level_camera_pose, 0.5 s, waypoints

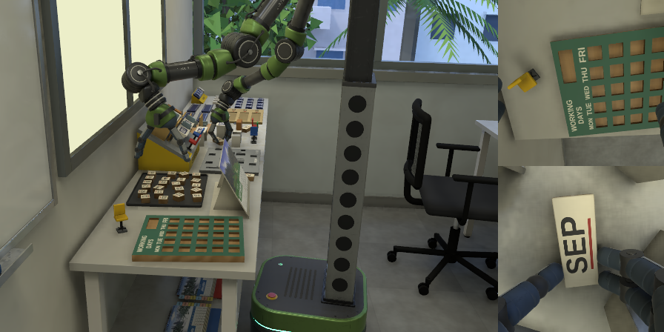R -111 694 2347, 6 100 4, 85 -7 52, 27, tips 0 -23 145, 12 22 147, -12 22 147. L -242 486 1465, 0 100 0, 98 0 -19, 126, tips 0 75 145, 12 -74 147, -12 -74 147. Base. Camera 720, 1 33 94, 100 -3 0
R472674837506600504585493552027t500500500i500500500m500500500 L439622616500600500598500481126t500500500i500500500m500500500 B500500500

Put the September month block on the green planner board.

R472662837506600504585493553010t500511496i500491498m500492498
